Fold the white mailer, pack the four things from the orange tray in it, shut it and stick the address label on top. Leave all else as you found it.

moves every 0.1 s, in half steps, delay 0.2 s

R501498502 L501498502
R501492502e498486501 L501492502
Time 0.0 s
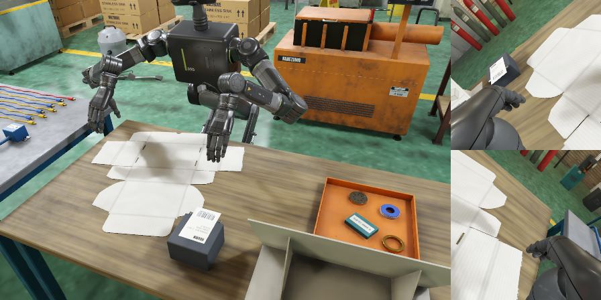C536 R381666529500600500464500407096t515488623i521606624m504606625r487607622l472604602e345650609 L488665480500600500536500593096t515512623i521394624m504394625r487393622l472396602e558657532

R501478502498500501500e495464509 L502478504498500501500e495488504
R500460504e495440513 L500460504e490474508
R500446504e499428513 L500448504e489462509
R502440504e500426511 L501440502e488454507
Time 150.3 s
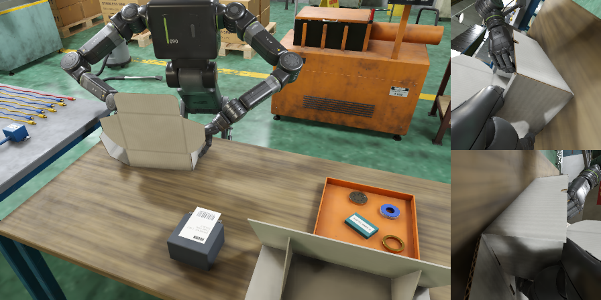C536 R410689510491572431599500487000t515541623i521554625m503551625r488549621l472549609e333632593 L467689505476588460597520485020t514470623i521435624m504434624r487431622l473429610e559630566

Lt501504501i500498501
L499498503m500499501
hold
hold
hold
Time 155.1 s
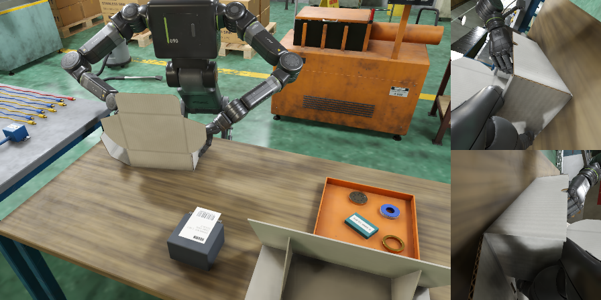C536 R410689510491572431599500487000t514541623i521553625m503551625r488550622l472549609e334632593 L467689505474587458596521485003t513462622i521444626m503442626r487439621l472436609e559631567

Lt504487496i499510496
Lt504488496i500510496
hold
Lt504489497i500509497
Lt503491498i500507498m500505499l500501500
L506534498t501497499i500502499m500502499r500501500l500501500e496506502
Ri498475486m500491495l502498499 L506526500t500500499i499500500m500499500r500499500l500499500
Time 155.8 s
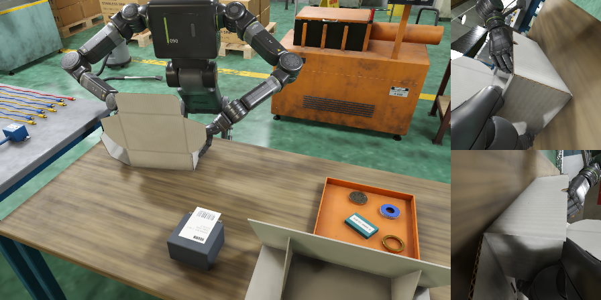C536 R410689510491572431599500487000t515541623i521553625m504551625r488550622l472549609e334632593 L467689505474587459596521485004t513462623i521444626m504442626r487439621l472436609e558631567

L506520498t500501500i499499500r500498500l500498500
L504514498t500502500i500498500m500498500r500498500l500498500
Rt504528487m502492496 L504506498t501502500i500498499m500498499r500497500l500497500
L504500498t501506500i500493499m500493499r500495500l500495500
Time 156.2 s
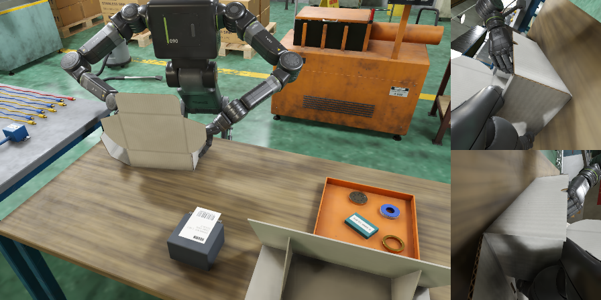C536 R410689510491572431599500487000t515541623i521553625m503551625r488550622l472549609e334632593 L467689505475588460597521485007t512464623i521442626m504440626r487437621l472434609e559630566

L504494498t502509501i500490499m500492499r500493500l500493500
L502490499i500492500r500496500l500497500
Lt502505501l500501500
Lt501502501l500502500
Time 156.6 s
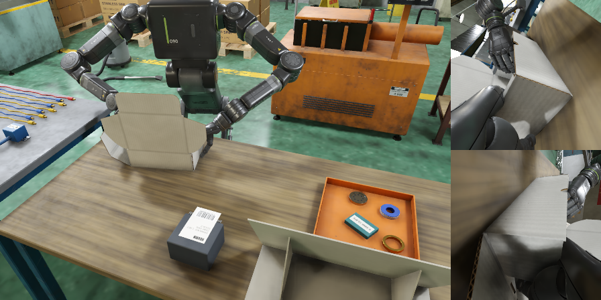C536 R410689510491572431599500487000t515540623i521553625m505551625r488550621l473549609e334632593 L468688505475588460597520485025t514472623i521433625m504432625r487431622l472427609e559629566

Ll500501500
L500498500
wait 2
Lt500497500i500502500m500502500r500503500l500503500
Lt500495500i500504500m500504500r500505500l500505500
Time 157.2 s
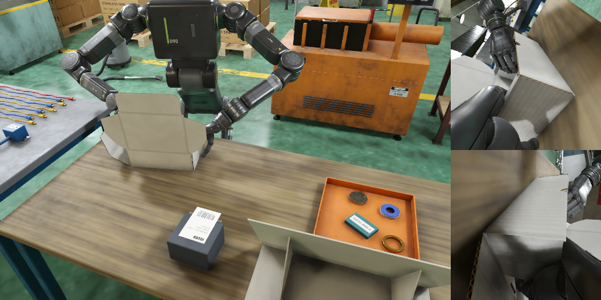C536 R410689510491572431599500487000t515540624i521553625m505551625r488550621l473548609e334632593 L468688505475588460597521485028t515474624i521432625m504431625r487430622l472429609e560629566

Li500504500m500504500r500505500l500505500
Lt500496500i500505500m500504500r500505500
Rm500491495l502498499 Lt500496500i500505500m500504500r500505500l500499500
Lt500496500i500505500m500504500r501500500l500499500
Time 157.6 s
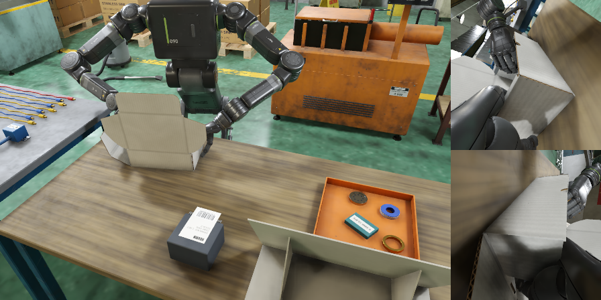C536 R410689510491572431599500487000t515540624i521553625m505551625r488550621l473548609e334632593 L468688505475588460597521485018t515469624i521436625m504436625r487436622l472433609e559629566

Lt500496500i500505500m500505500
Lt500496500i500505500m501500500
Lt500496500i500499500
Lt500496500i500499500m500499500
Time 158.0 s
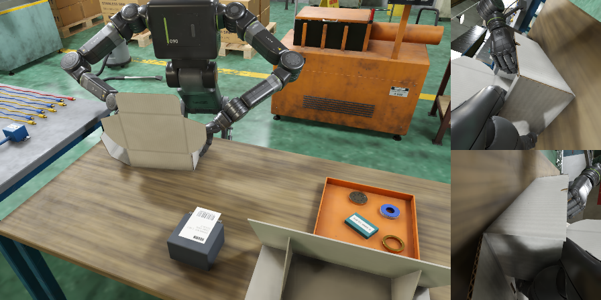C536 R410689510491572431599500487000t515540624i521553625m505551625r488550621l473549609e334632593 L468688505475588460597521485009t515464624i521441626m504439626r488436622l472432609e559629566

Lt500496500
Lt500499500i500502500
Lt501488495i500510497m500505498r500502499l500501500
Lt503475488i499517494m501508497r500504499l500502500
Lt505466481i499521491m501511495r500505498l500503500
hold
Lr500505499l501503499
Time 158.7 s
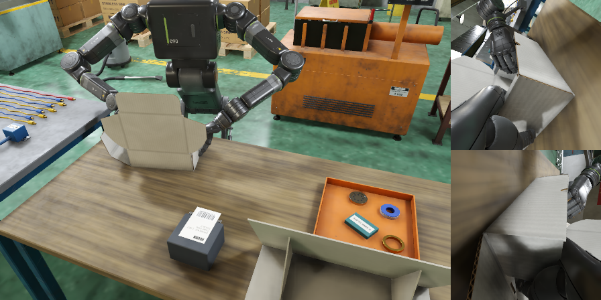C536 R410689510491572431599500487000t515540624i521553625m505551625r488550621l473549609e334632593 L468688505475588460597520485004t515459624i521441626m504439625r488436621l472433609e560629566

Li496520491r500504499l500503499
hold
Lr500505499l500502500
hold
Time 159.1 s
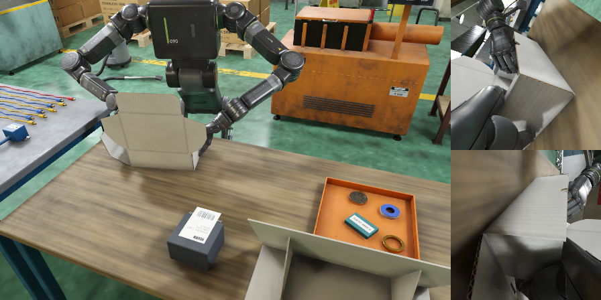C536 R410689510491572431599500487000t515540624i521553625m505551625r488550621l473549609e334632593 L468688505475588460597520485003t515459623i521441626m505439625r488437621l472434609e559629566

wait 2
L498502501
L498506501r501506498
L498508501
L500510500
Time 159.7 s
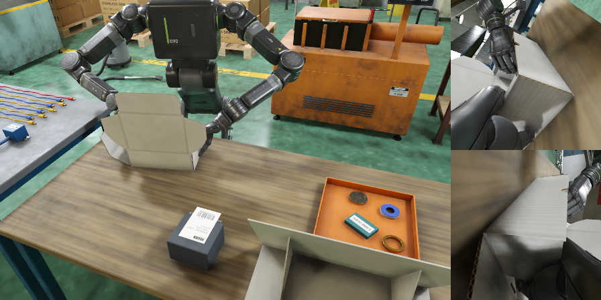C536 R410689510491572431599500487000t515540624i521553625m505551625r488550621l473548609e334632593 L468688505475588459597520484003t514459623i518442625m504439625r487437622l472433609e559629566

hold
Rt505528487i498476487m500492496l501497499
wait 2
L500512500
L502516499
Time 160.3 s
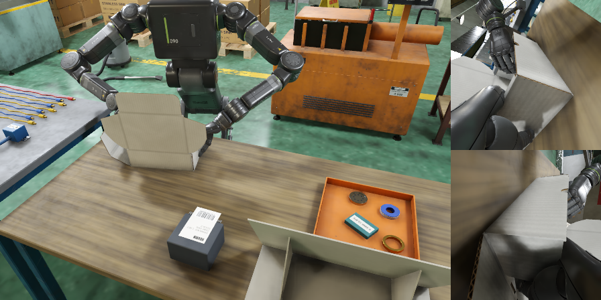C536 R410689510491572431599500487000t515540624i521553625m504551625r488550621l472548609e334632593 L468688505475588459597520484003t514459623i518442625m504439625r487437622l472433609e559629567

L503520501
L502522499
L502526499
L502528499
L502532499
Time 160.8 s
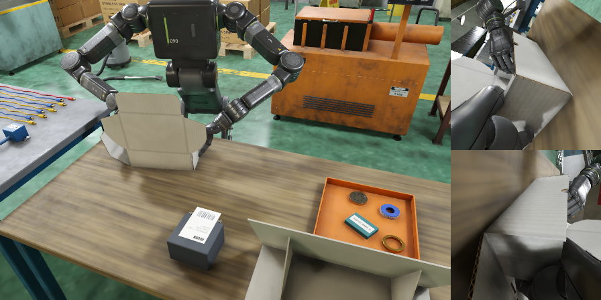C536 R410689510491572431599501487000t515540624i521553625m504551625r488550621l472548609e334631593 L468688505474587459597521484003t513459623i518442625m504439625r487437622l472433609e559630567

L502534499
L502538499
L502540499
L502540499
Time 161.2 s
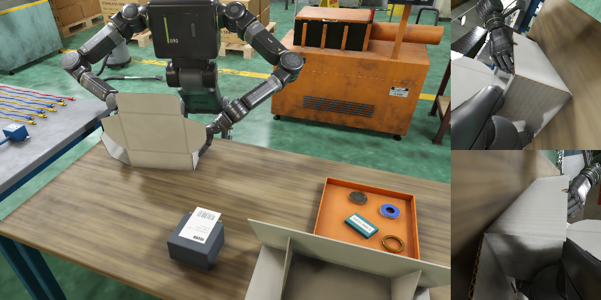C536 R410689510491572431599501487000t515540624i521553625m504551625r488550621l472548609e334631593 L468689505474587458596521484003t513459623i518442625m504439625r487437622l472433609e559630567

hold
L502540499
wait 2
L504542498t506473487i502517493m500508497r500504499
L506544500t506477490i502514495m500506498r500503499
Lt505481492i502513495
L506544500t505483493i501512496m500505498l501502500
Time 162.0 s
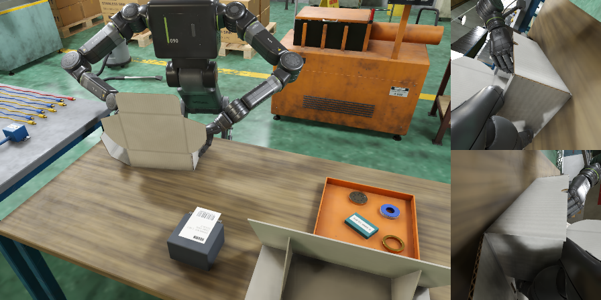C536 R410689510491572431599501487000t515540624i521553625m504551625r488550621l472548609e334631592 L468689505474587458596521485003t512459623i519441625m504439625r487437622l472433609e559631567

Lt504485494i500511496r501503499
Lt504486495i500510496
Lt504487496i500510497m500504499r500502499
Li500509497
Rt503522491i499482491m501495498r500498499l501498499 Lt504488496
R499500498t501508497i500494497m500498499r500499500l501500500 L506540500r500501500
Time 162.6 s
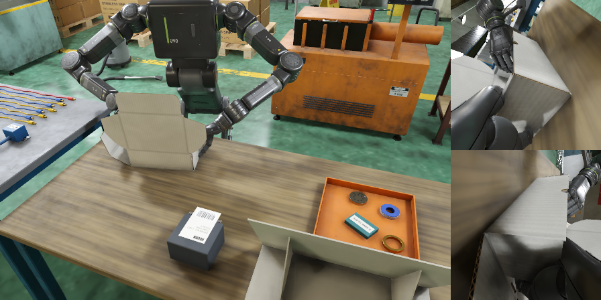C536 R410689510491572431599501487000t515540624i521553625m504551625r488550621l472548609e334631592 L468689505474587459596522485004t512459623i521441626m504439625r487436621l472433610e559631567

R499498498t500499500i500501500m500501500r500501500l500501500 L506536500t504488496
Rt500499500i500501500r500501500l500501500 L506532500
Rt500499500i500502500m500502500r500502500l499502500 L506528500
Rt500498500i500502500m500502500r500503500 L506524500
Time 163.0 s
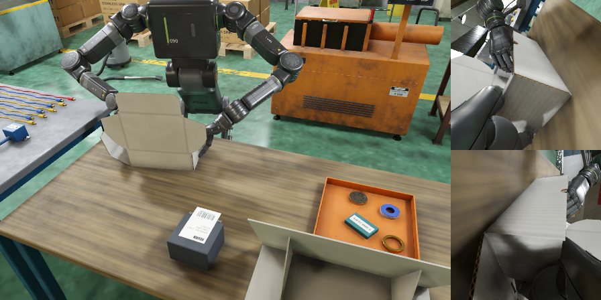C536 R410688510491572431599500487001t515538624i521554625m504552625r487551622l472549609e334631593 L468689505474588459597521485004t512459623i521441626m504438625r487436622l472433610e559631567

R500496500502502499500t500495500i500506500m500507500r500508500l500506500 L506522500t504489496
R499480509510504498500t500488500i500511500m500512500r500513500l500518501
R498462520518504497500t500485500i500515500m500515500r500516500l500519500e482458492
R495452526524506497500t500483500i500517500m500514500r500517500l500521500 L504522500
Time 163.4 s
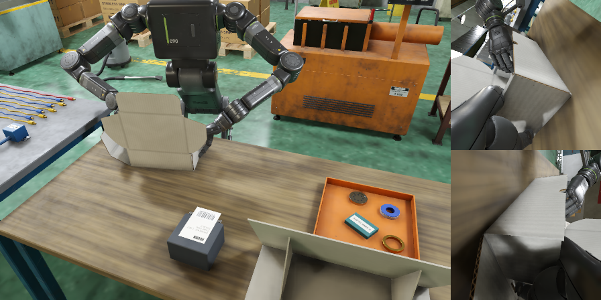C536 R410687511491574433599500486013t515532624i521561625m504560625r487559622l472558609e333630593 L468689505474588459597521485004t512459623i521441626m504438625r487436622l472433610e559630567

R492450527528506495500t500485500i500515500m500515500r500517500l499515500
R488446524531506492500m500512500r500512500l501512500
R483438518532504489500
R476436510536500488500
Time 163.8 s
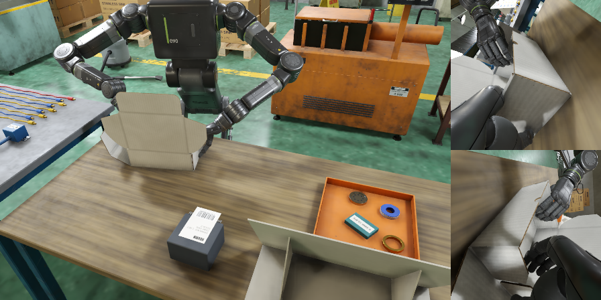C536 R408677518491585449598499482050t515513624i521580625m504578625r487580622l471581610e328619591 L468689505474588459597521485004t512459623i521441626m504438625r487436622l472433610e559630567

R472434501537498485500
R472434494536500483500
R474436495533500485500
R483458496521498489500
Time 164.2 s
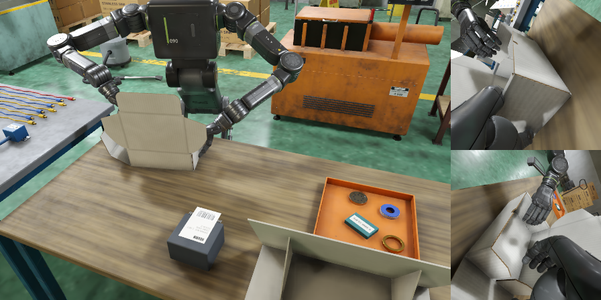C536 R403663520500596472598494481054t515512624i521581625m504581625r487582622l473583610e326610591 L468689505474588459597521485004t512459623i521441626m504438625r487436622l472433610e559630567

hold
hold
hold
hold
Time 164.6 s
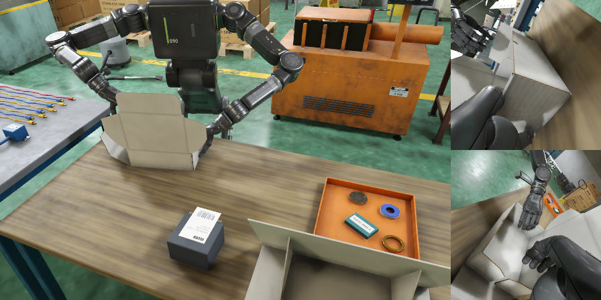C536 R401658520505598481598491481054t515512624i521581625m504581625r487582622l473583610e326609590 L468689505474588459597521485004t512459623i521441626m504438625r487436622l472433610e559630567

hold
hold
R503500497
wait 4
R499500498501500497500
R485492500505498487500
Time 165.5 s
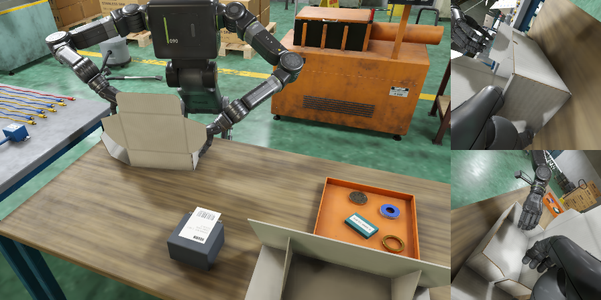C536 R401658520505598481598491481054t515512624i521581625m504581625r487582622l473583610e326609590 L468689505474588459597521485004t512459623i521441626m504438625r487436622l472433610e559630567

R470482501512494476500
R461478501514492471500
R461480501513492469500
R443490504511494474500
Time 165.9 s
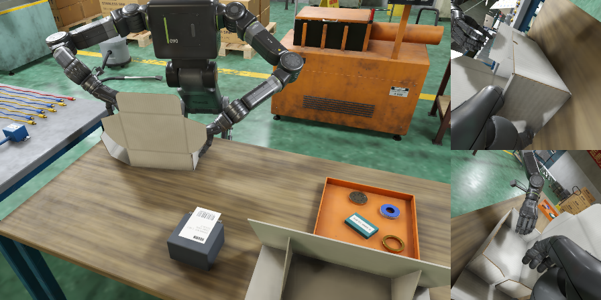C536 R396655521520597488596478484054t515512624i521581625m504581625r487582622l473583610e325610593 L468689505474588459597521485004t512459623i521441626m504438625r487436622l472433610e559630567

R424500509508496482500
R410510513e485496532
R408518514e486492529
R416530511e491498521
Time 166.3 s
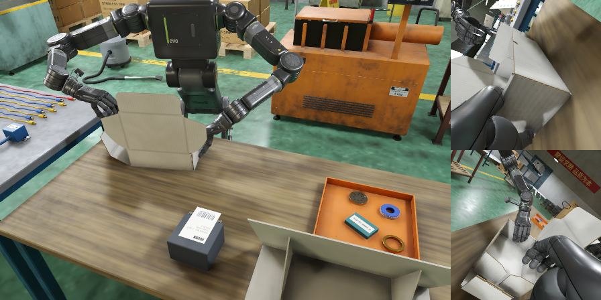C536 R382654523534594494593466485054t515512624i521581625m504581625r487582622l473583610e322612599 L468689505474588459597521485004t512459623i521441626m504438625r487436622l472433610e559630567

R435546509e496508512
R467558505e503516501
R495566498
R513568495
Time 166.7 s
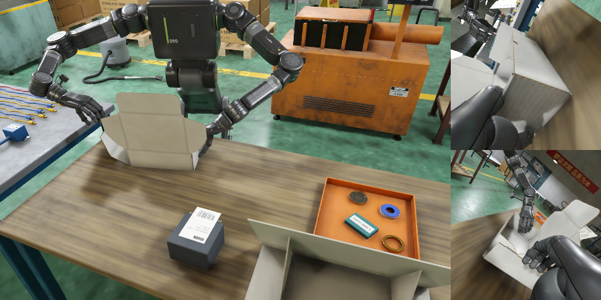C536 R368663525534594494593466485054t515512624i521581625m504581625r487582622l473583610e321613602 L468689505474588459597521485004t512459623i521441626m504438625r487436622l472433610e559631567

R519560494
R527536493501500497500
R539514490500500496500
R544502491497500488500
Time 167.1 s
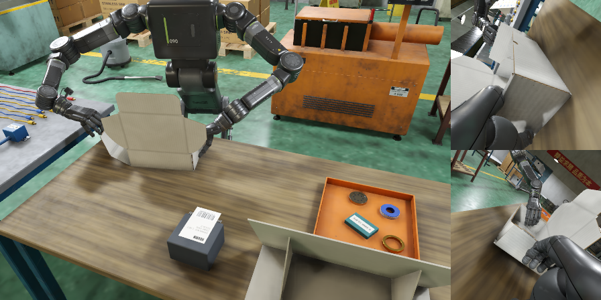C536 R371675524535594495592465485054t515512624i521581625m504581625r487582622l473583610e324618600 L468689505474588459597521485004t512459623i521441626m504438625r487436622l472433610e559631567

R546500492496500480500
R544500491497500476500
R546500490497500476500
R546500490495500472500
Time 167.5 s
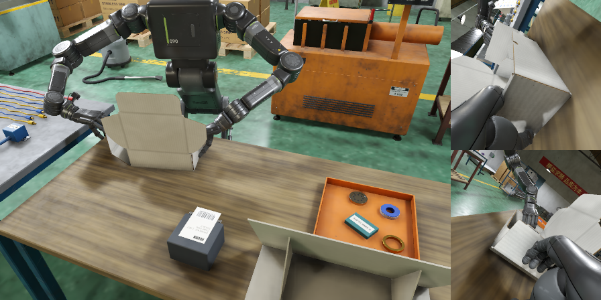C536 R381675523546588493587453486054t515512624i521581625m504581625r487582622l473583610e326623598 L468689505474588459597521485004t512459623i521441626m504438625r487436622l472433610e559631567

R546504490493500468500m501500500
R546508490494500470500e533554495
R547510489496500474500e537558496
R548508491498500484500i500501501e533548497
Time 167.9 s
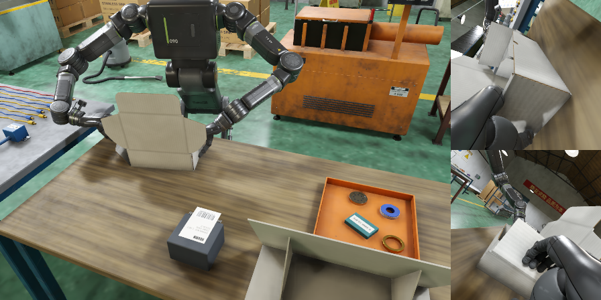C536 R390675521564576490575435488054t515512624i521581625m504581625r487582622l473583610e331632597 L468689505475588459597521485004t512459623i521441626m504438625r487436622l472433610e559630567

R545502493500500496500m499500500e523530497
R542492492503500507500
R542484492504500516500i501499500
R541482490504500520500
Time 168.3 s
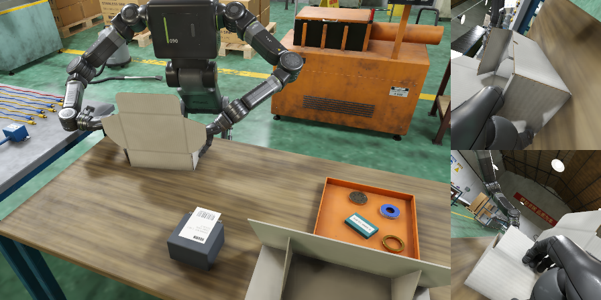C536 R400674520569572489571430489055t515512624i521582626m504582625r487582622l473583610e336638597 L468689505475588459597521485004t512459623i521441626m504438625r487436622l472433610e559630567

R539486490502500521500
R537496491503500518500m500501501
R536500492504500516500
R534504493503500514500i499500500m500501501
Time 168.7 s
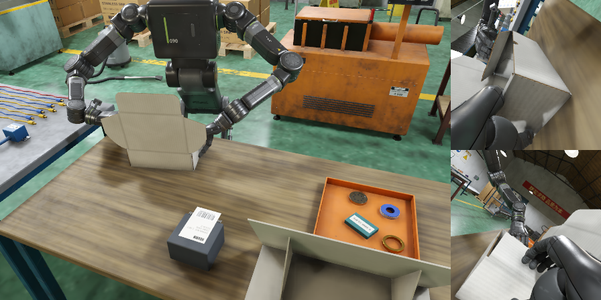C536 R407672519558581491580441487054t515512624i522581626m504580625r487582622l473583610e335635594 L468689505475588459597521485004t512459623i521441626m504438625r487436622l472433610e559630567

R527506493502500516500
R519508494502500521500
R513510495503500524500
R507512497506500526500e495472478
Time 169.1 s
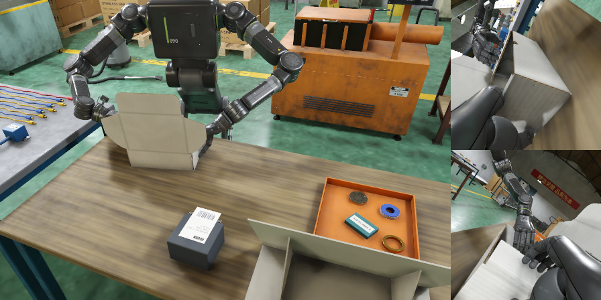C536 R412673518548587492586451486055t515512624i521581626m504581626r487582622l473583610e336633590 L468689505475588459597521485004t512459623i521441626m504438625r487436622l472433610e559630567

R506512498505500524500t501501500m501501500e498474479
R503508497502500514500e498484490
hold
Rm500499500
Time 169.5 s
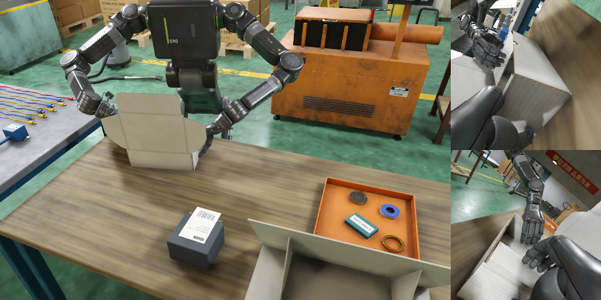C536 R413675518534594494593466485055t515512624i521581626m504582625r487582622l473583610e336628586 L468689505474588459597521485004t512459623i521441626m504438625r487436622l472433610e559630567

hold
R501502497501500502500t500503500m499500500r500497500l500499500
R501506497497502508500t500505500r500495500l500497500
R500510496492504512500t500505500r500495500l500497500
R500514494487504516500t500507500i500496500m500497500l500496500
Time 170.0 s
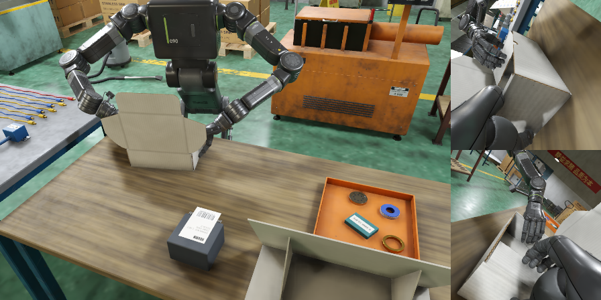C536 R413676518532595493593468485054t515513624i521581626m504583625r487579622l473582610e336627586 L468689505474588459597521485004t512459623i521441626m504438625r487436622l472433610e559630567

R501516491485506517500
R501516491484506515500i500494499m500497499r500499500l500497500
R501514491484504513500t499505499i500494499m500497499r500498500l499497500
R499514492485504510500t499506499r500497500
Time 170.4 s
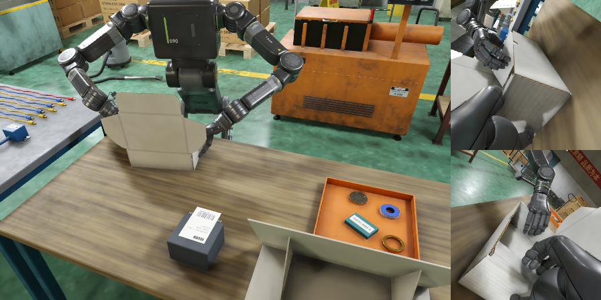C536 R412679516521596482596476484047t516517624i521579626m504580625r487576622l473578610e334626587 L468689505475588459597521485004t512459623i521441626m504438625r487436622l472433610e559630567

R496514491487504510500m500498500l500498500
R494516491488502507500t499506499i500496500m500498500r500498500
R497514493488502507500m500498500r500498500l500498500
R496514495487502505500t500506500i500495500m500498500r500498500
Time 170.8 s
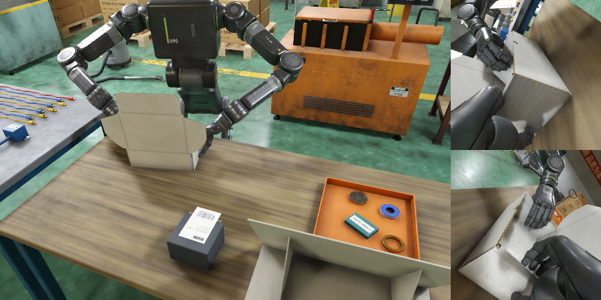C536 R411681515514595472597481485040t515521624i521576625m504577625r487573622l473575610e333625588 L468689505475588459597521485004t512459623i521441626m504438625r487436622l472433610e559630567

R495512493486502503500t500506500i500495500m500497500r500498500l500498500
R495512493486502503500t500507499i499495499m500497500r500498500l500498500
R497512493486504502500t500509499i499494499m500496500r500497500l500497500
R496514495487504501500t500509498i500493499m500496500l500497500
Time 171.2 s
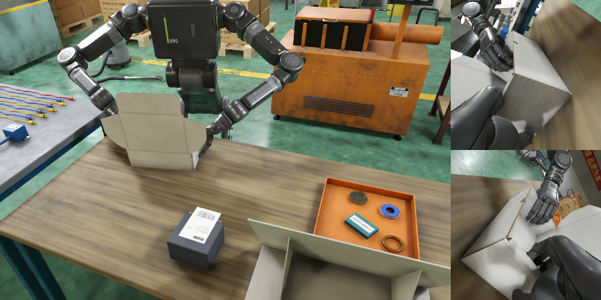C536 R410683514510592462597483485032t516525624i521572625m504574625r487571622l473573610e332626590 L468689505475588459597521485004t512459623i521441626m504438625r487436622l472433610e559630567

R494514496490502497500t501509498i500493499r500498500
R496514495492500497500t501510498i500491499m500497500r500498500l500497500
R495516493495500498500t501510498i499491498m500497499r500498500
R495518493t501510498i499490498m500496499r500498500
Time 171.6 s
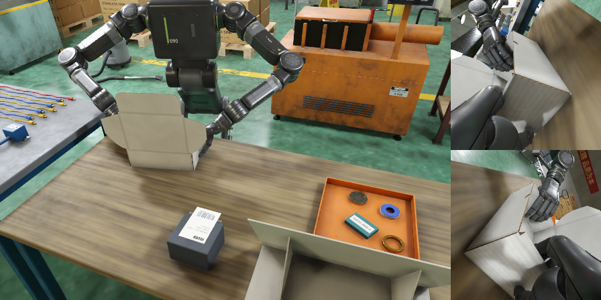C536 R409685513511588455597480485025t515530623i521570625m504570625r487568622l473570610e331628593 L468689505475588459597521485004t512459623i521441626m504438625r487436622l472433610e559630567

R496520495t502512497i499489498m500496499r500497500l500498500
R496520495t502512497i500489498m500496499r500496499
R496520495t503512497i500490498m500496500r500496499
R496522495t504513496i500490497m500496499r501496499l500498500
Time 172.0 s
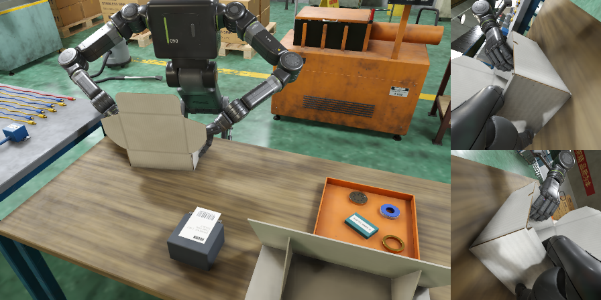C536 R408686513512588453597479485017t514534622i520565624m504566624r487566622l473567610e331629594 L468689505475588459597521485004t512459623i521441626m504438625r487436622l472433610e559630567

R498522496t504513496i500490497m500496499
R501518497502500499500t504514496i500490498m500496499r500496499l500498500
R501516497m500496499r500496499l500498499
Rt504515495i499491497r500496499l500497499
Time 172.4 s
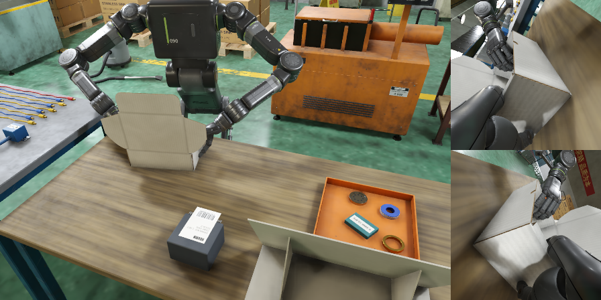C536 R407687513512587453597479485010t514537621i521561623m504563623r488564621l473566610e331629594 L468689505475588459597521485004t512459623i521441626m504438625r487436622l472433610e559631567

Ri499491497r500495499
Rt505516494i499490497m501496499l500498500
Rt505517494
Ri500490497r501495498
